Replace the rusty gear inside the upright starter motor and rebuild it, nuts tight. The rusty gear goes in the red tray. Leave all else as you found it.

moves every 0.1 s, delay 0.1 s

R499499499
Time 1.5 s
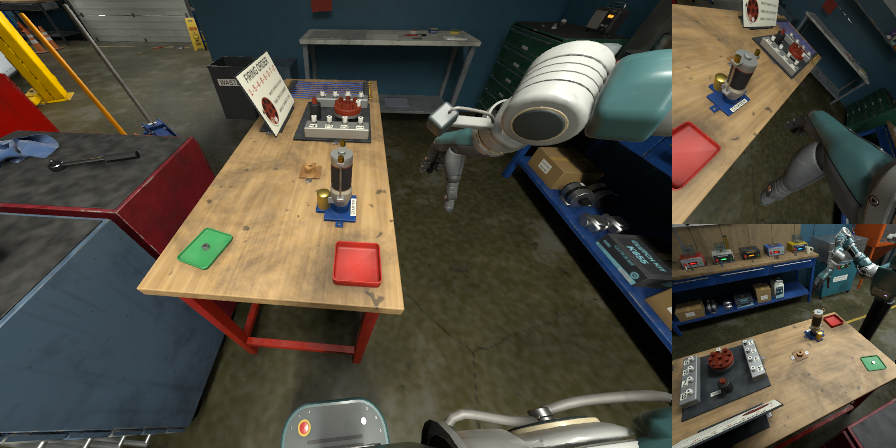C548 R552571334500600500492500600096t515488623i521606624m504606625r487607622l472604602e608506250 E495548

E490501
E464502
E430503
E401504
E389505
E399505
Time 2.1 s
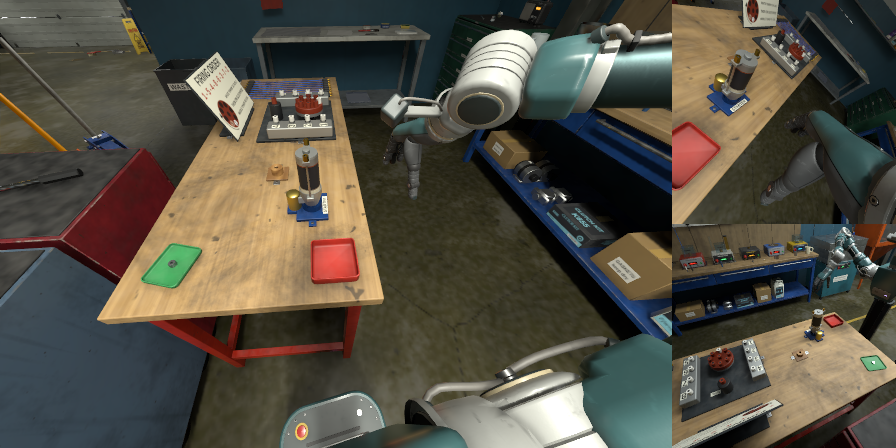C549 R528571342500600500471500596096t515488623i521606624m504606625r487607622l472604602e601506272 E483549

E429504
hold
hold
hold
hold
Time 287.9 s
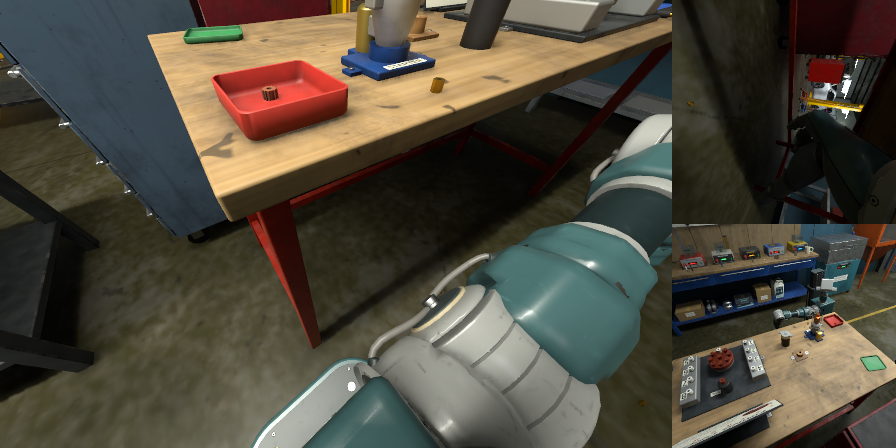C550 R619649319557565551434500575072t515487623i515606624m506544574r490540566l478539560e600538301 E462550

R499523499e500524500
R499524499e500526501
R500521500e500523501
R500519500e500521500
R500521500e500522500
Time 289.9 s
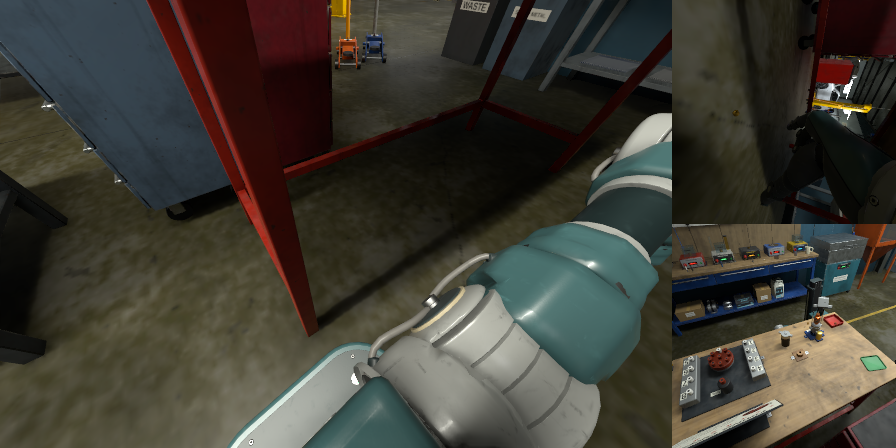C550 R619649318557565551434500575072t515487623i515606624m506544574r490540566l478539560e600537301 E462550

R500509500
R500506500
hold
hold
hold
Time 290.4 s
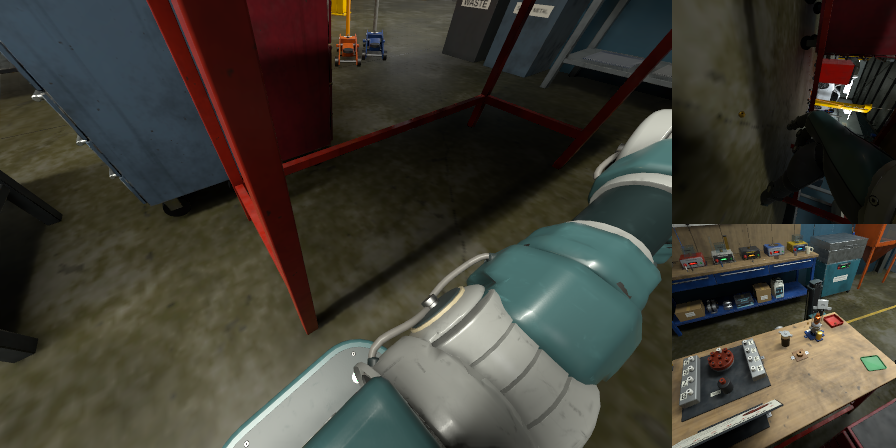C550 R619648319557565551434499575072t515487623i515606624m506544574r490540566l478539560e600536301 E462550

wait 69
R499501501t500501500i500498501
R497509509t500506502i500488502
R494518517t500511502i500483502
R491526525t500516501i500486501
R489530527t500512500i500490500
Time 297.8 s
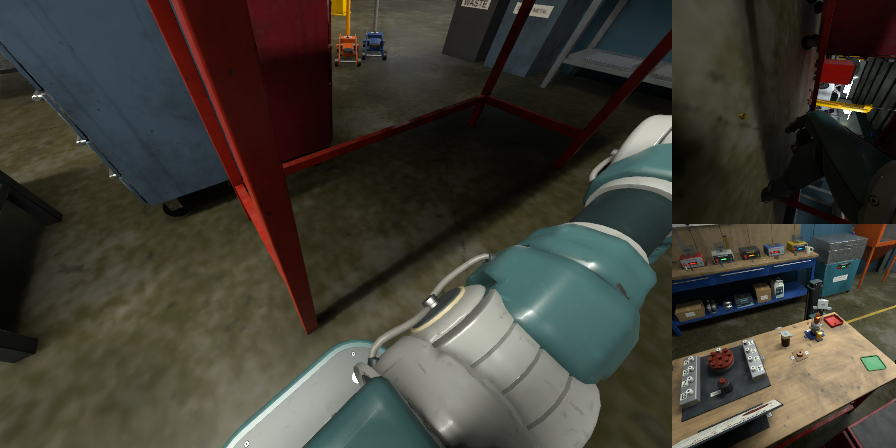C550 R618651322557564551434499575061t515493624i515594626m506544574r490540566l478539560e601539301 E462550

R489532529t500509499i500490499
R489532529t500509500i500490500
R489531529t500512500i500489500
R489530528499499499500t500512500i500488500
R491527525t500510500i500495500
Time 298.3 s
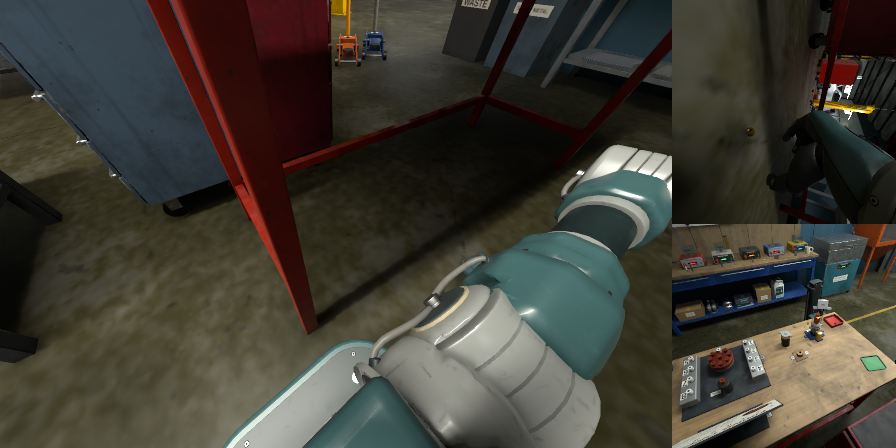C550 R613667336557564551433500575035t515511625i515578626m506544574r490540566l478539560e600552304 E462550

R493523520500500500500t500509500i500495500
R496519512t501505499i501491498m500500499r500501499l501500499
R498515504t500499500i500497500m501500500r500501500l501500500
R500509500t500499500
Rt501513497i501490497m500500499r500500499l500500499
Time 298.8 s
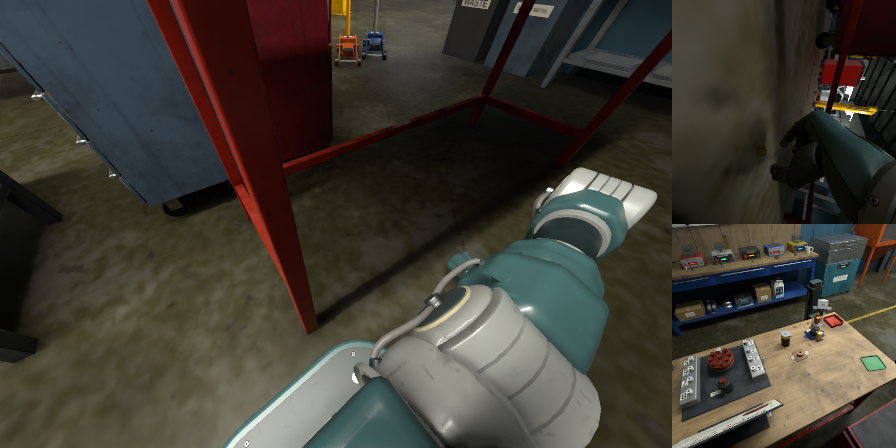C550 R610679344557564551433500574017t515523624i516567625m506543573r490540566l479539559e598563307 E462550

Rt500502500i499501500m500500501r500499500l500499500
Rt500507499i500494499m499500500r500500499l500500499
Rt499495502i499507502m500500501r500500501l500500501
R500502500t500497501
R501507501500499500500
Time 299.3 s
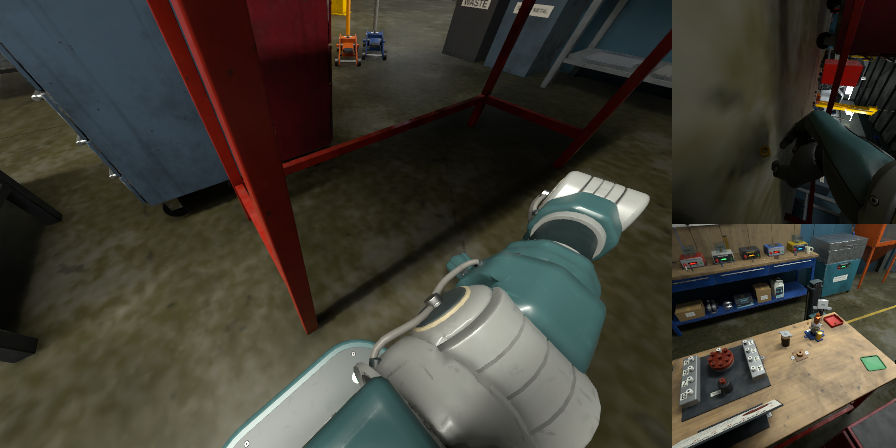C550 R610680344557564551433500574011t515528624i515564625m506543574r490540565l479539559e598564307 E462550

R502510501500498500500
R502511501500498500500
R502509501
R500507500500499500500
R500505500
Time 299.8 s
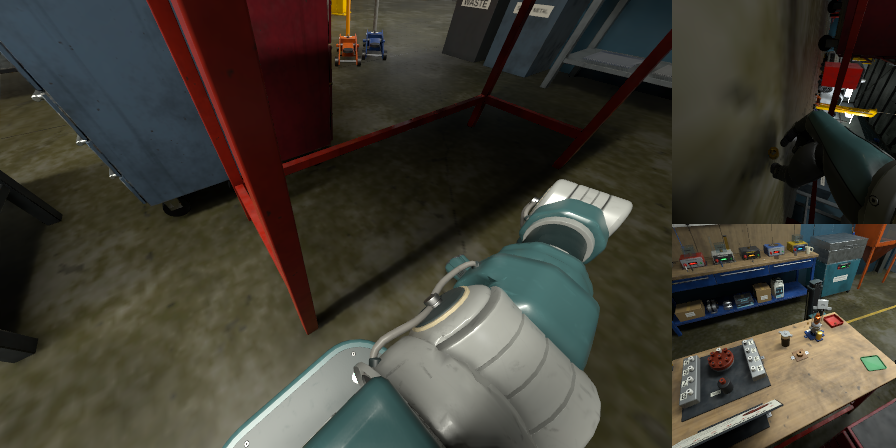C550 R610684345556564552431500573017t515524625i515569626m506543574r490540566l479539560e596569307 E462550

R500505500
R500504500
hold
hold
Rt500504500i500497500
Rt500506500i500494500
